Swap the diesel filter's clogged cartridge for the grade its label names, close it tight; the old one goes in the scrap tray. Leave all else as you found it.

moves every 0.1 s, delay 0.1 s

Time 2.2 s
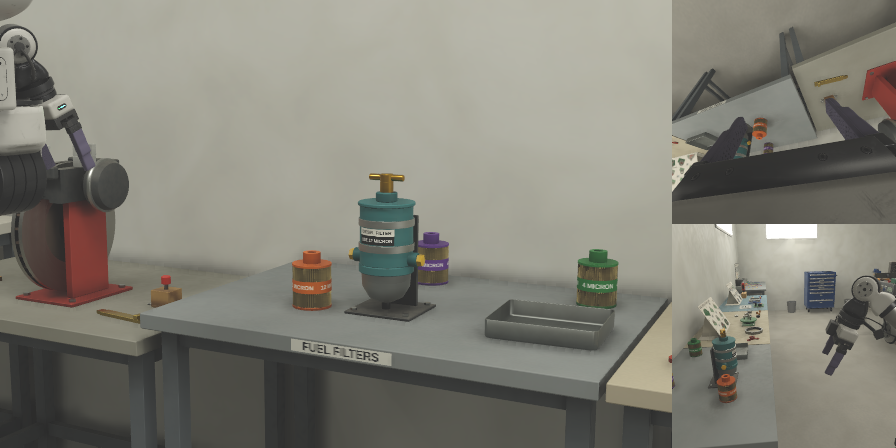C508 R378538674528592528422504563110e302543622

hold
R507499498499496499500
R517497495497490497500e502484505
R528494491494481494500e498465501
R536492488491473492500e499449500
R539492487490467490500e504447502
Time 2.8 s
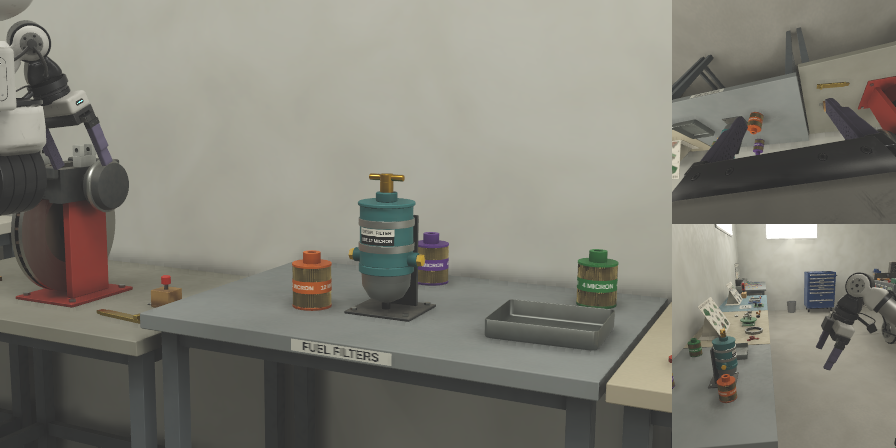C508 R386536671528592528412513546110e302536623

R538493488489465490500e508456507
R534494488489465489500e511466509
R532493489489465489500e514470511
R531494490489464489500e516474513
R531494490489464490500e518476515
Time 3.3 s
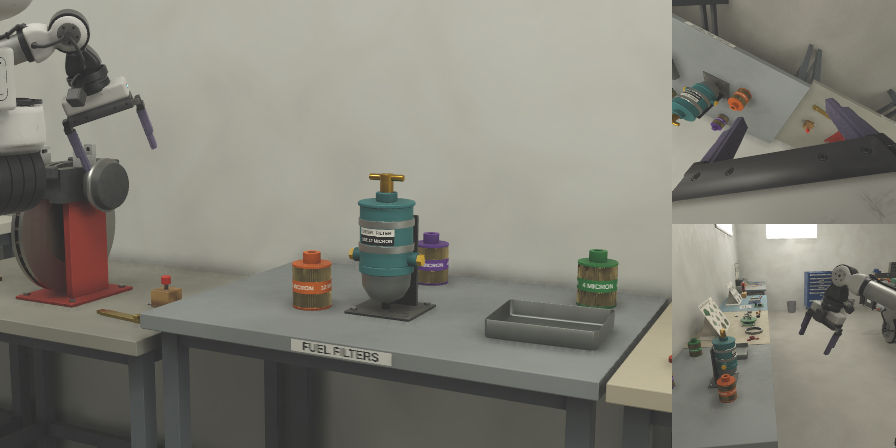C508 R407532665528592527410534475110e308511628

R530494490489464490500e518474512
R529494491489464489500e519470507
R528494491489464489500e519474508
R528494491489465490500e522487517
R530495490489465490500e526496525
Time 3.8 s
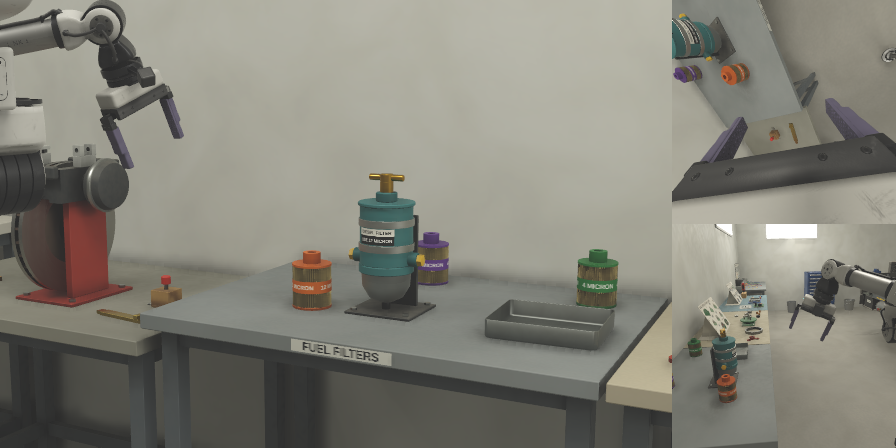C508 R421529660528592527446538425110e316499632

R530495491489464490500e529499527
R531494490489464490500e531499526
R531494490489464490500e533499525
R533493489489464490500e537498524
R535493489489463490500e540496522
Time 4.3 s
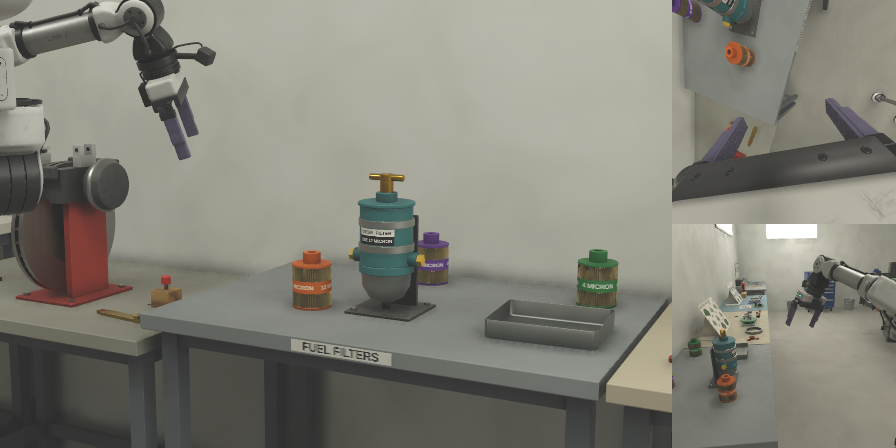C508 R437526655528593526510524403110e332498646

R538493488489464490500e543496520
R540493487490467491500e546495518
R535494489492474493500e543499516
R526495492495482495500e532500511
R515497495497490497500
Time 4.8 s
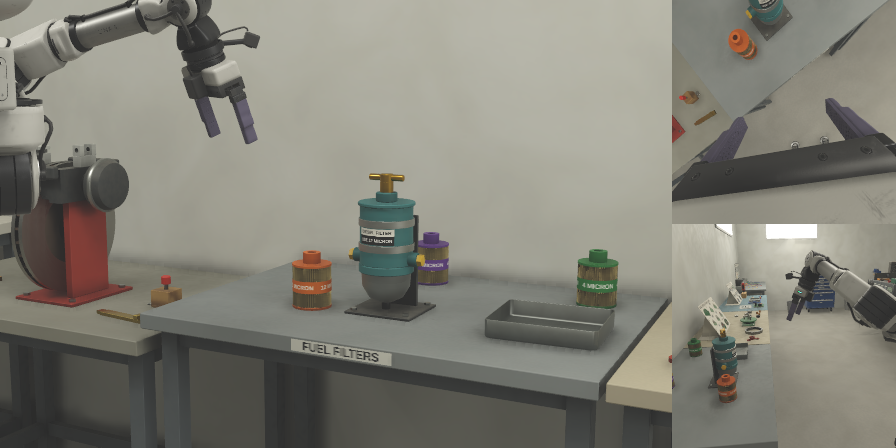C508 R457523648527593525565501424110e357496657

hold
hold
hold
hold
B504500500
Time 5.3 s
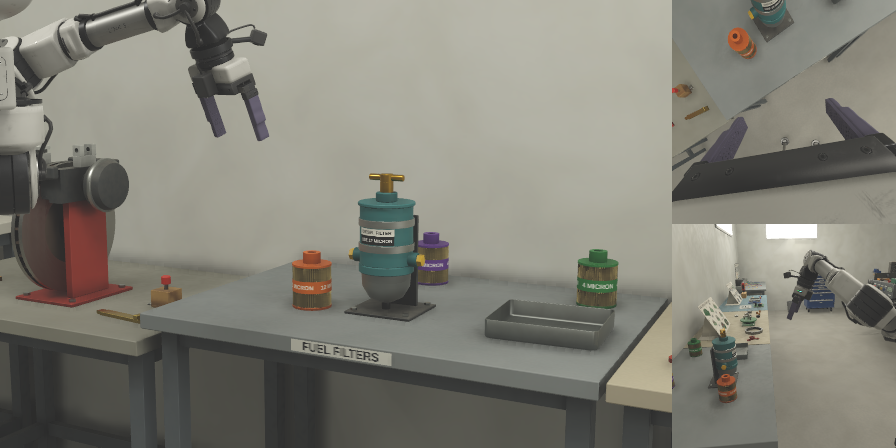C508 R458522648528593525567500426110e359495657

B513502500
R501501501 B527504500
B540505500
B551506500
B558507500
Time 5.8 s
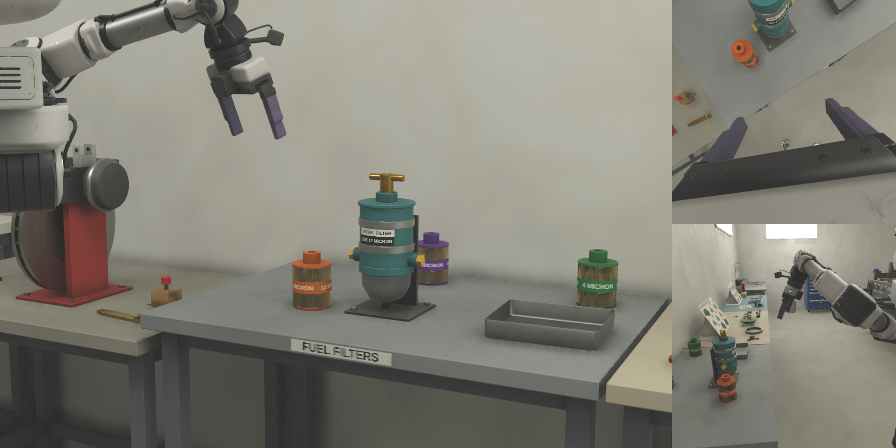C508 R467522657528593525567500426110e366495664

B562508500
B564508500
B562507500
B557507499
B549506499
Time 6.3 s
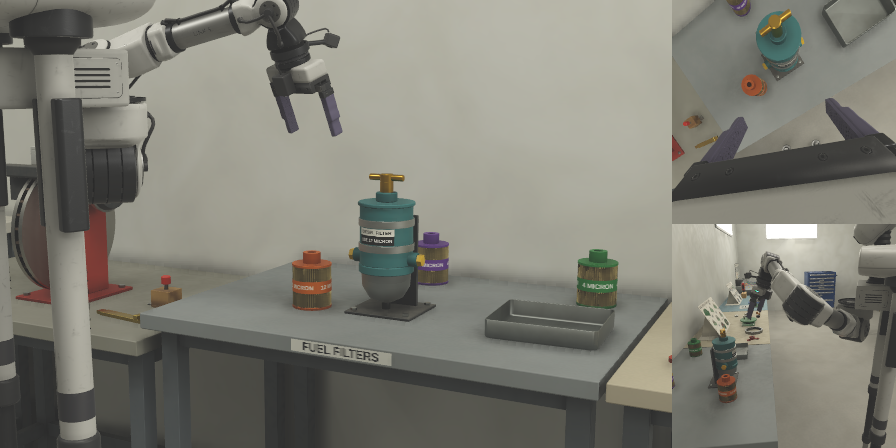C508 R490522680528593525567500426110e389495687

B539505500
B527503501
B513502500
hold
hold
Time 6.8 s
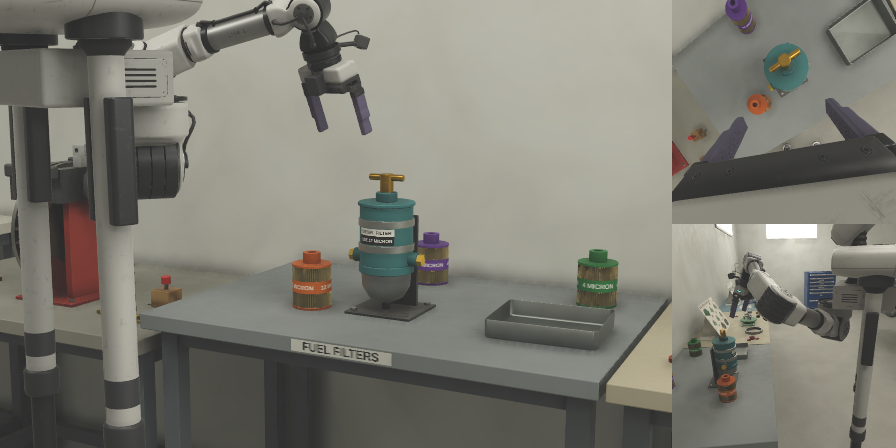C508 R502523691527593525567500426110e402495701

hold
hold
hold
hold
R508504497499506502486
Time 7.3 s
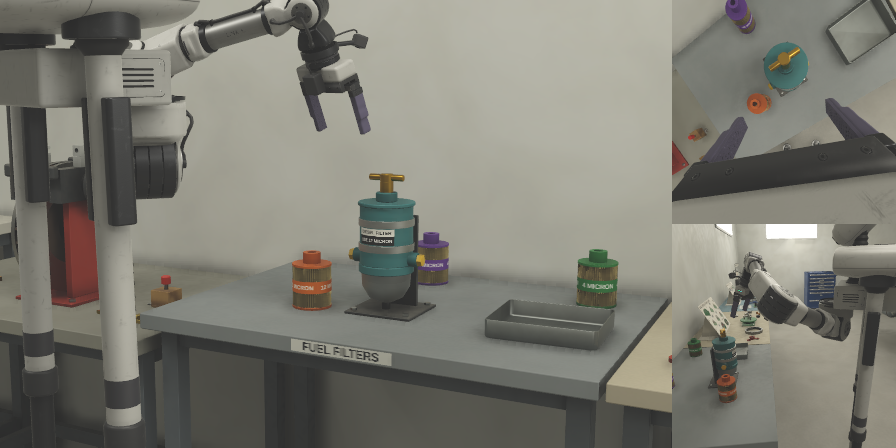C508 R501522691528593525567500426110e401495700

R516508494497512504500
R519510493496515505500
R517509493496516506500
R515508494496517506500
R515508494497517506500e522506505
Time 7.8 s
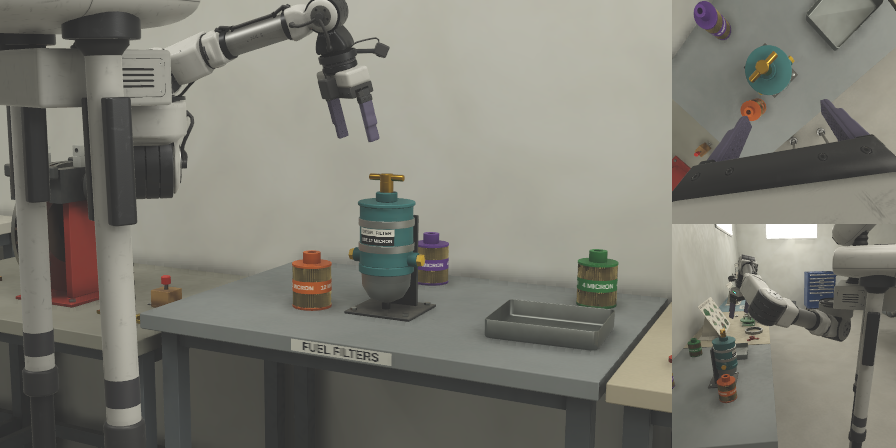C508 R509526688524596514548500412096e410498704

R514508495497517507500e523504503
R513507495498518507500e524505503
R512508495498518507500e524505502
R512509495498518507500
R512511496499518508500
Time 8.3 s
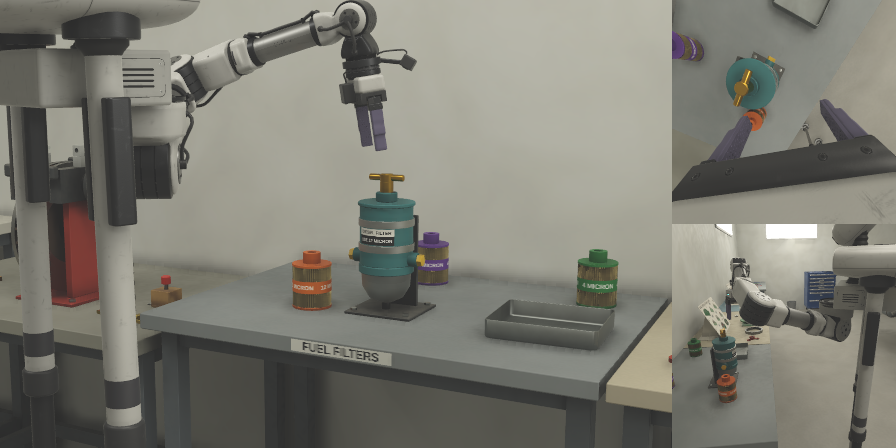C508 R516530685514599503518500402096e423501706

R513512496500518508500
R512516496500518508500
R509521497500517507500
R506526498501512504500e511511502
R502529499501506502500e503511503
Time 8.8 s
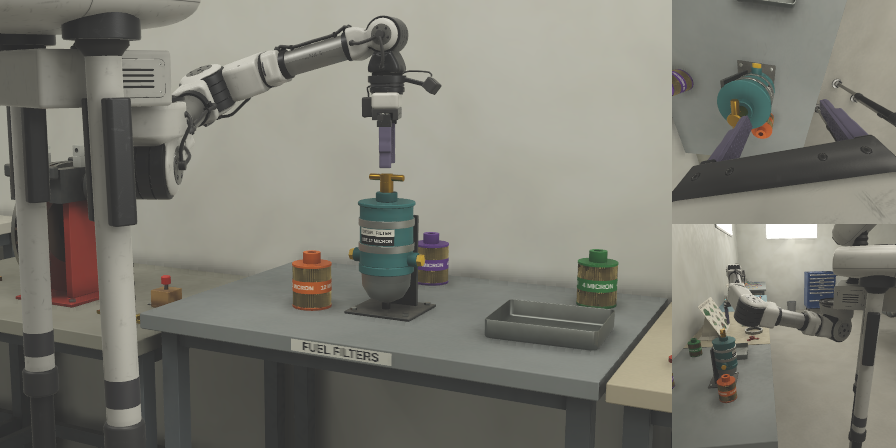C508 R522540684501600500484500401096e437507706

R500525499e499510503
R500518500e499507502
R500509500e499503501
Re499503501
hold
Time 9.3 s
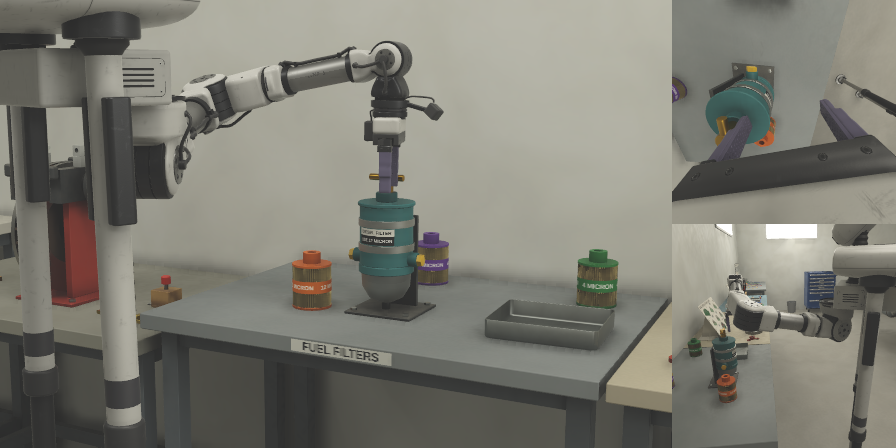C508 R522548683500600500483500401096e437510707

hold
R504500503
R508500506
R512500510
R513500514
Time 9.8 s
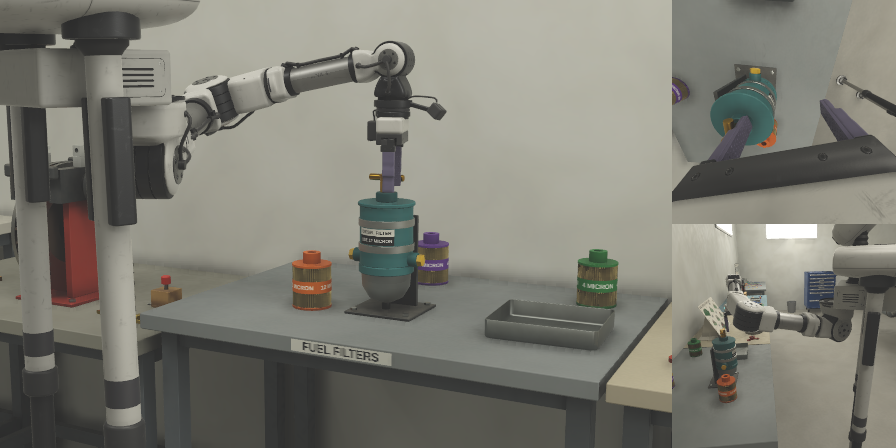C508 R525548686500600500483500401096e439511707

R510500523e505499499
R504500530e498499500
R491500531e487502503
R479500526e475495503
R470500514e467486501
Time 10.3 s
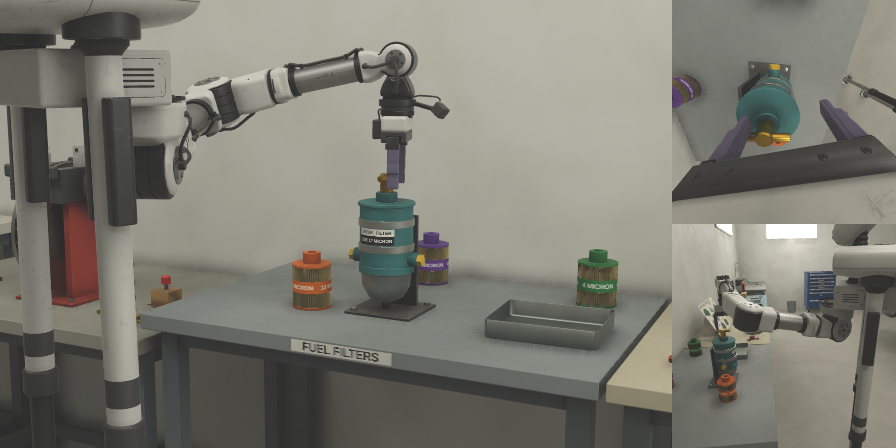C508 R525548698500600500483500401096e438511707

R467499500e466488500
R472499484e473494500
R481499474e483497500
R495499468e499496499
R508500468e514495498
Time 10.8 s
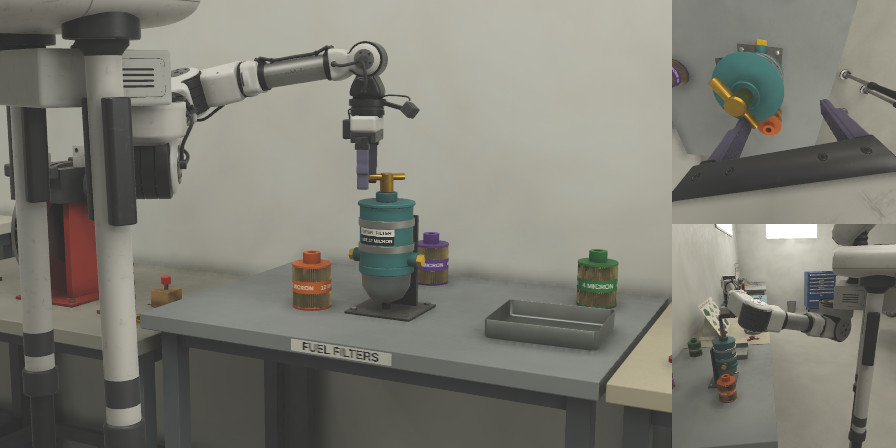C508 R512548693501600501483501401097e424507707

R521500475e526495497
R529500487e531497496
R532500502e530500496
R529500515e525502497
R519500526e513503499
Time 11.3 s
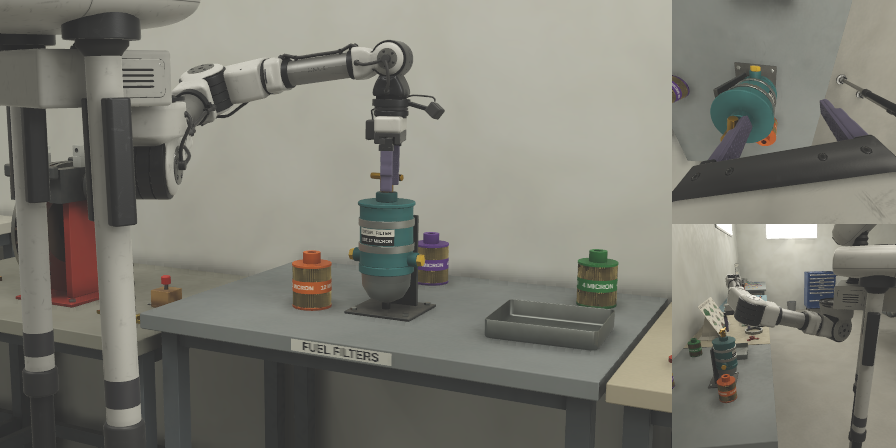C508 R525548687500600500483500401096e438505705

R506500532500500500500e501504501
R491501531e487503503
R478500525
R470500512
R467499499
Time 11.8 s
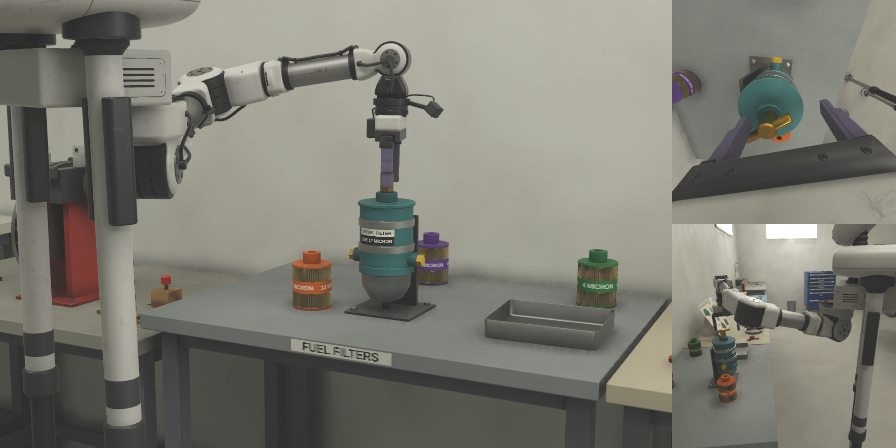C508 R522548700500600500483500401096e435506706

R472499484e474498501
R481499474e484495499
R496499468e501494498
R509499468e514495498
R522500476e526496497
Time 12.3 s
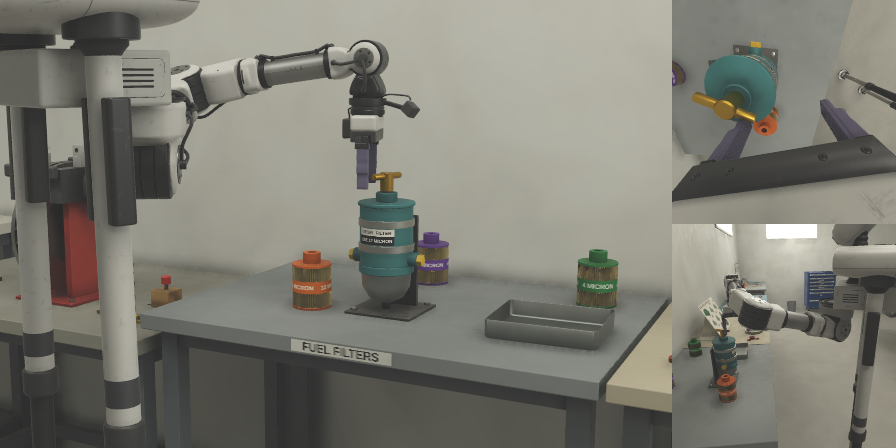C508 R513548688500600500483500401097e426505707

R530501488e532497496
R532500503
R529500516
R517500527
R505500532
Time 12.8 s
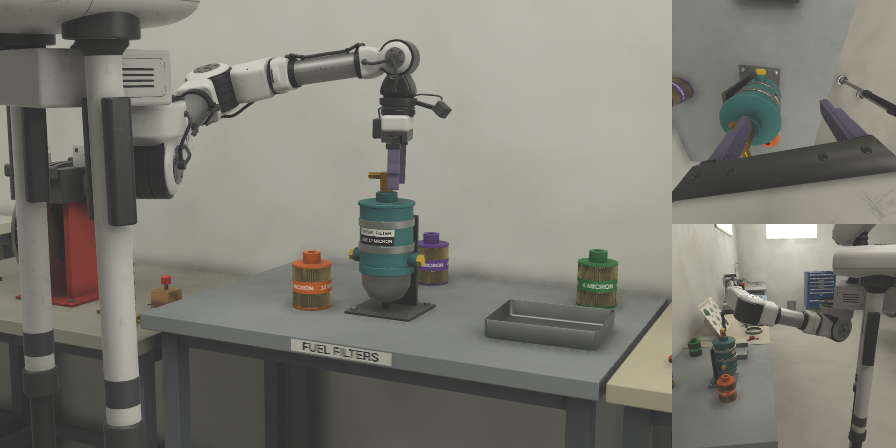C508 R527548689499600500483500401096e438505705

R490500531e485501503
R478500524e475500504
R470500511e469500504
R467500498e468500503
R473499483e474498501
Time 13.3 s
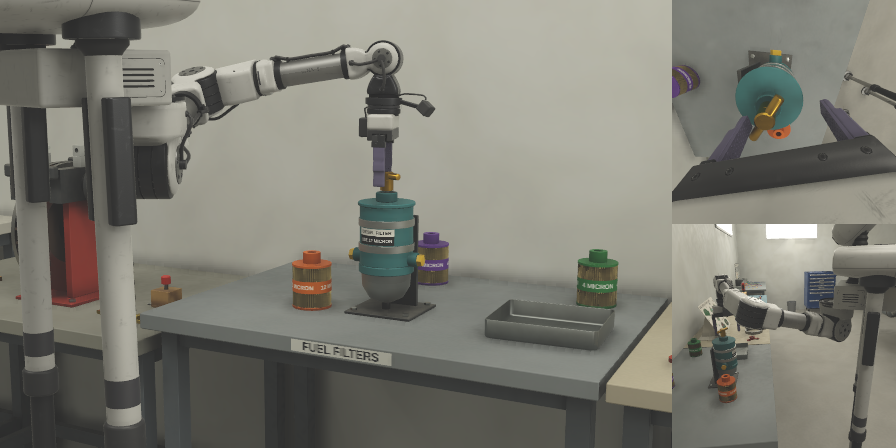C508 R518548700500600500483500401096e431506707

R482499473e485497500
R496499468e501496499
R509500469e514495498
R523500477e526496497
R531500488e532498496
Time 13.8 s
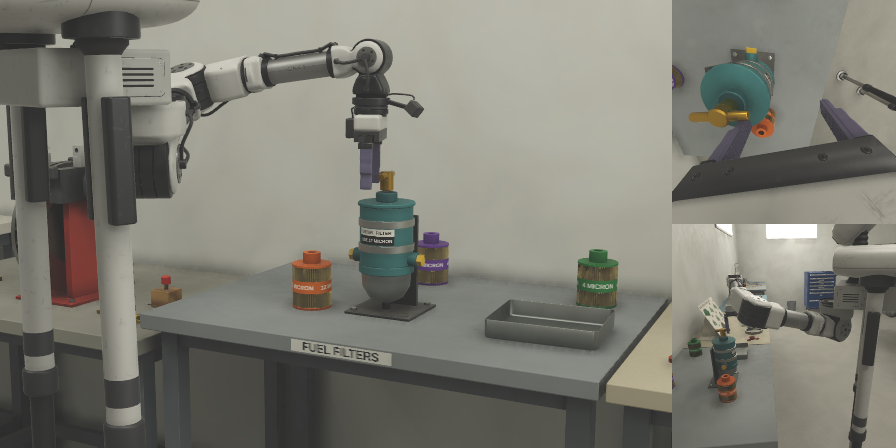C508 R514547686500600500483500401097e426504707

R532500503e530500496
R528500517e523502497
R517500528e511503499
R504500532
R489500530
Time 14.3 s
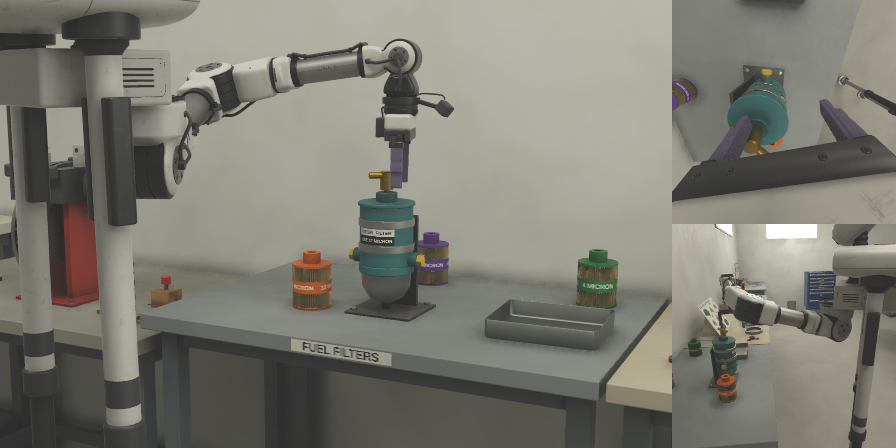C508 R527547692500600500483500401096e439504705

R477500524
R469500511e469500504
R467500497e468497502
R473499482
R483499472
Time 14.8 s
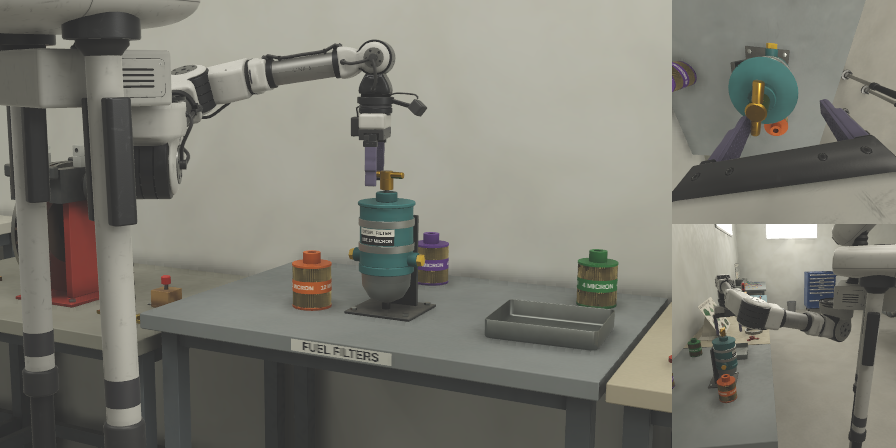C508 R513547697500600500483500401097e425505707

R498499468
R511500469e516495498
R523500478e527493496
R530500489
R532500504
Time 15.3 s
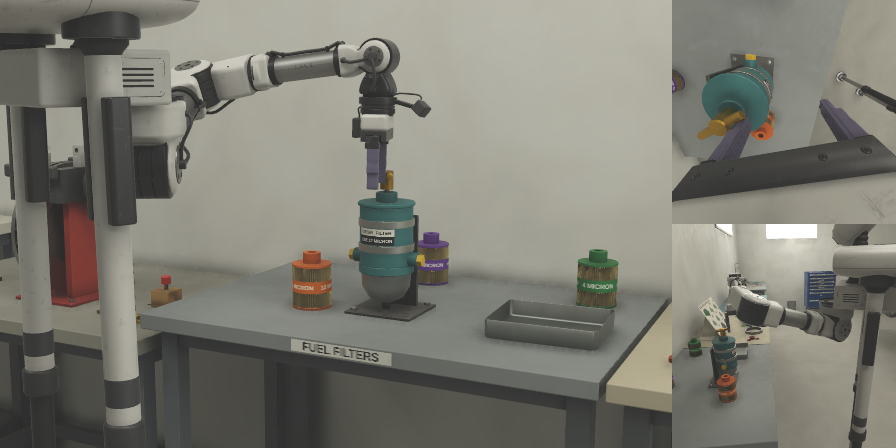C508 R518547685499600500483500401096e430503706

R528500517
R516500528
R504500532e499502501
R494500527e491500502
R491500519e489500502
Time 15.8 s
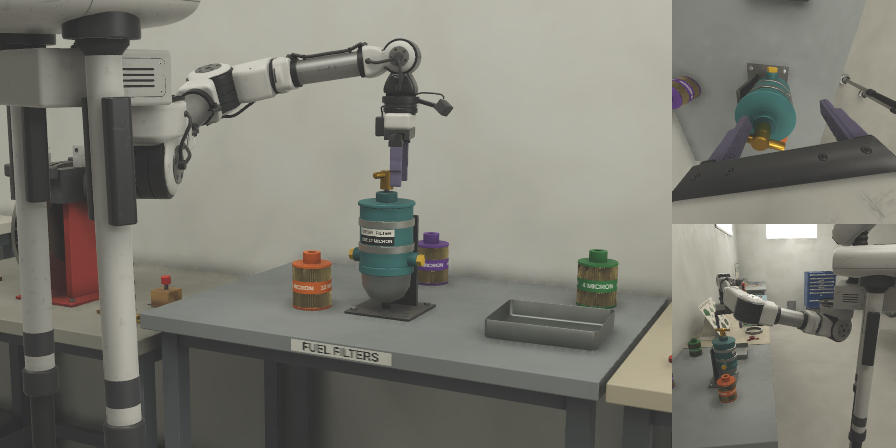C508 R526547697500600500483500401096e438505705

R497501515
R504501516500500499500
R504501515499500494500
R499500513498500489500
R493500508498500485500
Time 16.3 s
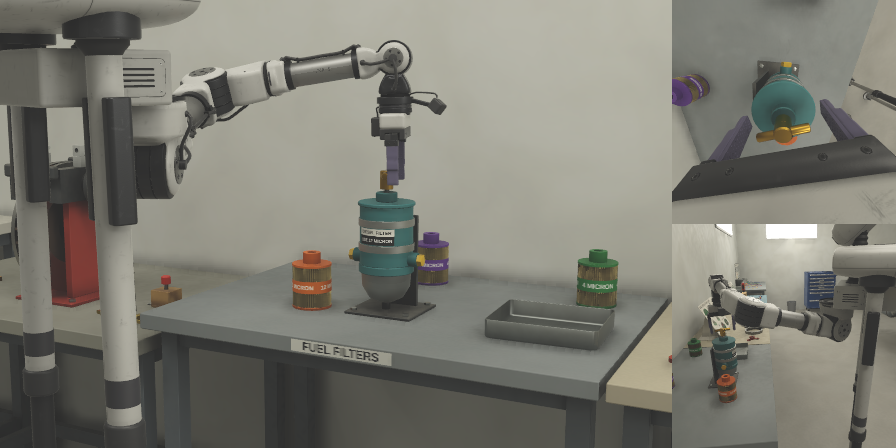C508 R526547704505600499483500401096e436507706

R491500503497500483500
R493500500497500484500
R496499499497500487500e474523504
R499499498498500492500
hold
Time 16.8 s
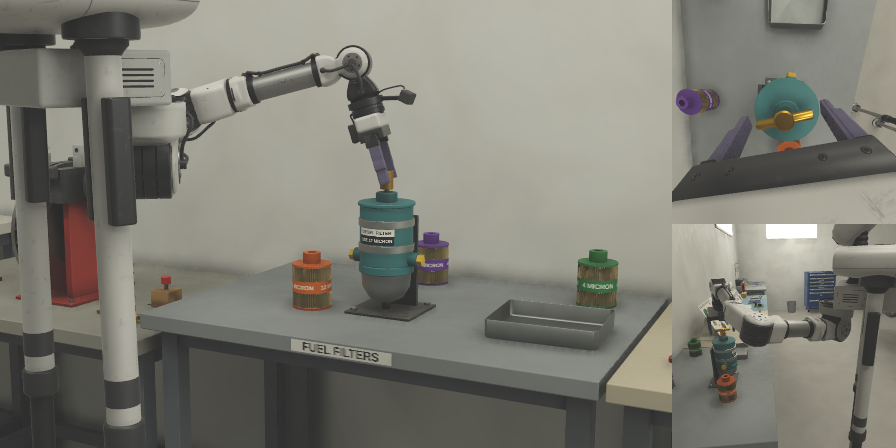C508 R523547705531595494483500401096e419516710

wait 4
R500501500
hold
hold
hold
R499499501500499500494
R499499501500498500460
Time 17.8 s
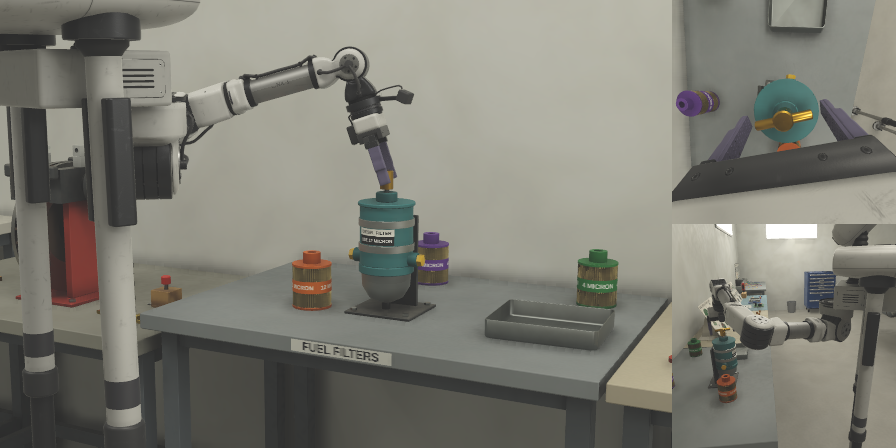C508 R523547705532595494483500401096e417518710

R499499501501499500460
R500500501501500500460
R500500500500500500460
R500500500499500500460
R500500500500500500490
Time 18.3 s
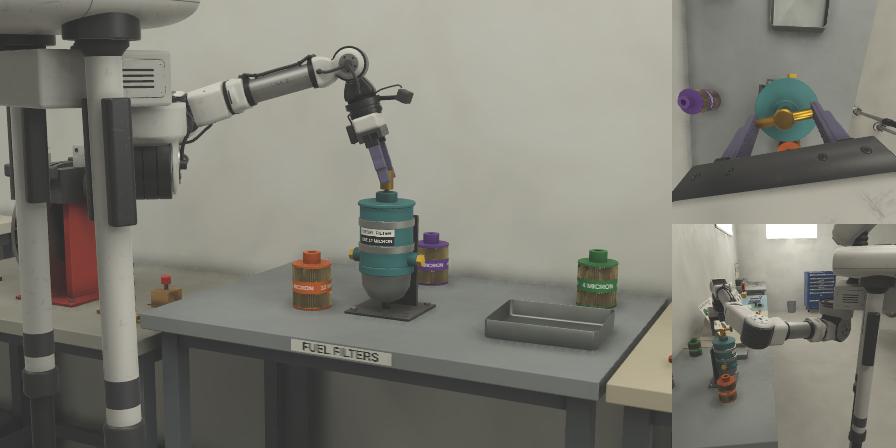C508 R523547705532595495484500401072e417518710

R500500500500500500490
R500498500500500500490
R500496500
hold
hold
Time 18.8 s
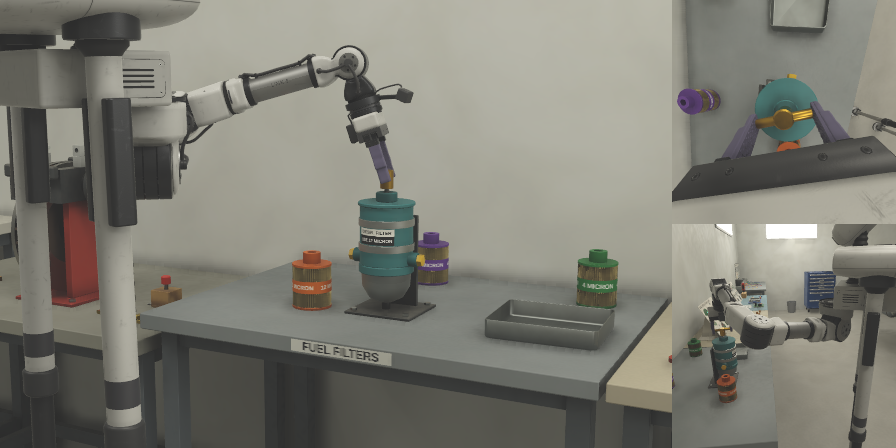C508 R523546706532595495484500401072e417518710

hold
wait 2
R499489500500499500500
R497480498500498500500
R490482492500497500500
R482493485500495500500e482492497
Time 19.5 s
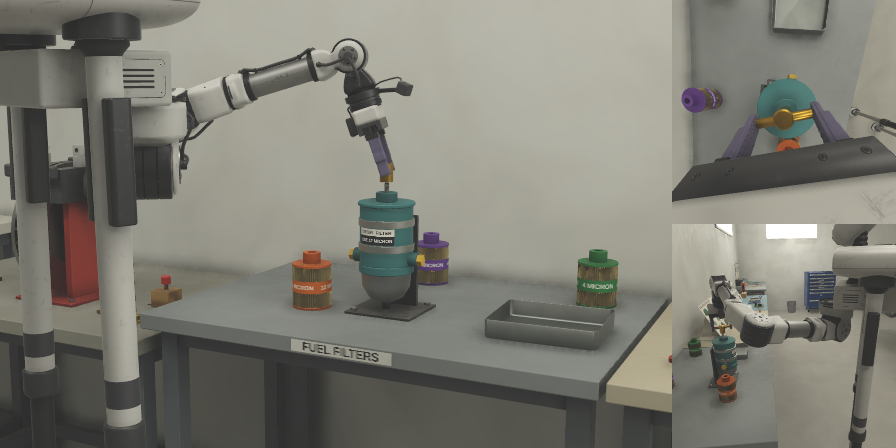C508 R522542705532595495486500401072e417516709

R472507477500490500500e471496496
R466518470500486501500e465502496
R465528470500484501500e466505495
R469536474500482501500e471504494
R475543479499481501500e477506495
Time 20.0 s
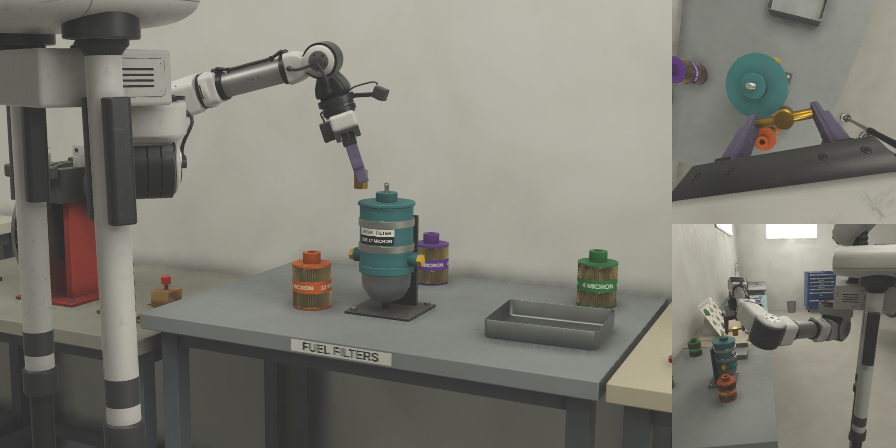C508 R508547693532595502505501400072e403515707

R480546484499481501500
R485549489499481501500
R489551492500480501500
R493554495500480502500e507512504
R495556496500482501500e509517505
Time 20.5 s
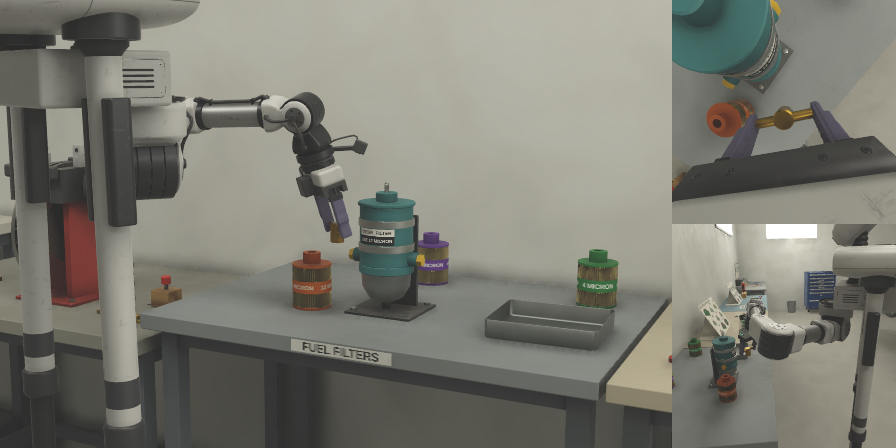C508 R498572686528595512540500408072e396520706

R496556498500483501500e512523505
R498554499499485501500e511528505
R499547500499490501500e510525504
R499537500500494500500
R499525499
